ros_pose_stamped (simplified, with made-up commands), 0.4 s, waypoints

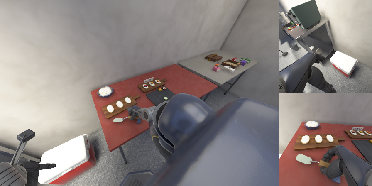R 363 -312 51, 31 35 -88, 70 -71 -3, 15, tips 15 31 124, 24 61 125, 7 61 126, -10 43 56, -22 41 51. L 433 131 173, 18 -21 -96, -73 -68 1, 96, tips 15 12 123, 21 -106 124, 4 -106 125, -13 -107 122, -28 -104 102. Base. Head -51 43. Camera 85 -64 623, 46 -57 -68, -78 -63 0
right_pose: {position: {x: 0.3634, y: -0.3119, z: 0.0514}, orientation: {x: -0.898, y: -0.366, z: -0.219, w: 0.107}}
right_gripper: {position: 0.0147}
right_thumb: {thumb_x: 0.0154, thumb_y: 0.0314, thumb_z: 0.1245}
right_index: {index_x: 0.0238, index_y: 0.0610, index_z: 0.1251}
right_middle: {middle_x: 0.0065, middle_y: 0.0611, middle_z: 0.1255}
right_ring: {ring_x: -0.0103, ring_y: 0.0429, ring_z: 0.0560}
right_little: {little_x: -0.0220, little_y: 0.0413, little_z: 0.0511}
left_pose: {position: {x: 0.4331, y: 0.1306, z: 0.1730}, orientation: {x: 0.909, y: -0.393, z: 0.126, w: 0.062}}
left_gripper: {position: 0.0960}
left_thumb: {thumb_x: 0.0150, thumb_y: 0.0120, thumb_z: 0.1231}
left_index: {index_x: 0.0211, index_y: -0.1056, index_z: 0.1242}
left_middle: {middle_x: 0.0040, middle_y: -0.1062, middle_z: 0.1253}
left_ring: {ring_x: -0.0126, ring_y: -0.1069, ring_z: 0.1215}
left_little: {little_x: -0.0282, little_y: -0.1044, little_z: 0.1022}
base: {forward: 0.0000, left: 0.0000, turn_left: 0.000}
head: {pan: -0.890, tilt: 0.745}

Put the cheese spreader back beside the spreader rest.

right_pose: {position: {x: 0.3633, y: -0.3116, z: 0.0307}, orientation: {x: -0.901, y: -0.370, z: -0.208, w: 0.089}}
right_gripper: {position: 0.0003}
right_thumb: {thumb_x: 0.0176, thumb_y: 0.0489, thumb_z: 0.1185}
right_index: {index_x: 0.0225, index_y: 0.0525, index_z: 0.1218}
right_middle: {middle_x: 0.0057, middle_y: 0.0531, middle_z: 0.1221}
right_ring: {ring_x: -0.0106, ring_y: 0.0424, ring_z: 0.0556}
right_little: {little_x: -0.0215, little_y: 0.0413, little_z: 0.0510}
left_pose: {position: {x: 0.4330, y: 0.1306, z: 0.1732}, orientation: {x: 0.909, y: -0.393, z: 0.126, w: 0.061}}
